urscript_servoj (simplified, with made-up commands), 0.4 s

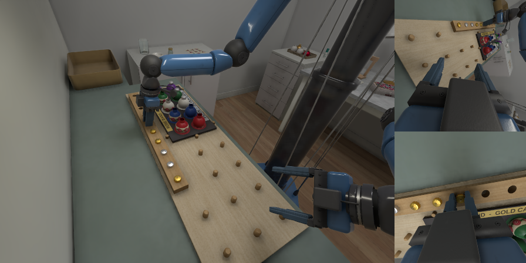R joints 22 23 68 1 -82 -8, 578 -411 47, 17 -4 -98, -24 -97 0, 23. L joints 10 14 87 55 -97 -36, 545 111 167, 12 -81 -58, -64 -51 57, 75. Torso joints 808. Base. Camera 836 129 511, -53 -53 -66, -74 67 7
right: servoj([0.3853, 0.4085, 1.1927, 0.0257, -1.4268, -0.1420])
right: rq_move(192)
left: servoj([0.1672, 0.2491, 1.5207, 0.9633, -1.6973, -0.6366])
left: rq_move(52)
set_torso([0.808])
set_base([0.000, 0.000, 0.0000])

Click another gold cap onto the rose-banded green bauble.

right: servoj([0.3878, 0.3995, 1.2984, 0.0247, -1.5228, -0.1421])
right: rq_move(255)
left: servoj([0.1684, 0.2483, 1.5226, 0.9640, -1.6985, -0.6367])
set_base([0.000, 0.000, -0.0003])
